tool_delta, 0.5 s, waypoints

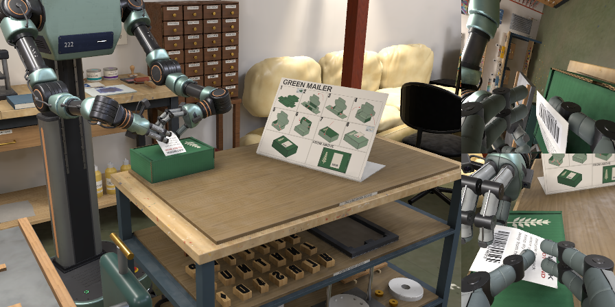R -212 489 1546, 66 51 55, 64 0 -77, 5, tips 0 -12 145, 12 11 146, -12 10 146. L -229 491 1623, -84 32 -44, 17 92 34, 22, tips 0 20 145, 12 -19 147, -12 -19 146. Base. Camera 636, 0 33 94, 100 0 0

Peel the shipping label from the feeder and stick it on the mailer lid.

R483501539505505497501t500500500i500500500m500500500 L499512505500502494500t500500501i500500500m500500500 B500500500
